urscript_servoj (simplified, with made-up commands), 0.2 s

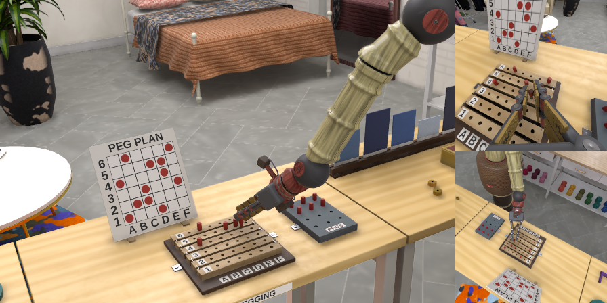R joints -44 24 48 80 -128 27 -30, 630 436 87, 72 20 -66, 26 -96 0, 11. Torso joints 293. Camera -404 1189 851, 75 -52 -41, -59 -81 -5
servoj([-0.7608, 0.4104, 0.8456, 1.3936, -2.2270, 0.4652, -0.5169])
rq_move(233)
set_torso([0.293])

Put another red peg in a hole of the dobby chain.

servoj([-0.7615, 0.4204, 0.8518, 1.3832, -2.2341, 0.4696, -0.5077])
rq_move(255)
